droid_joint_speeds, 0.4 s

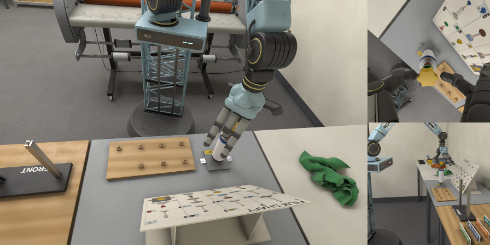R joints -45 37 -19 98 15 47 49, 649 362 235, 0 0 -100, 87 -49 0, 53, tips 0 -39 161, 30 124 157, 0 37 164, -30 122 160. Torso joints 579. Base. Camera 1073 194 701, -66 0 -75, -13 99 11

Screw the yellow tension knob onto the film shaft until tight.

[0.32, -0.03, 0.45, -0.03, -0.38, -0.01, -1.50, 0.65, 0.000, 0.000, 0.000, 0.000, 0.000, 0.000, 0.000, 0.000, 0.000, 0.000, 0.000, 0.000, 0.000, 0.000, 0.000, 0.000]
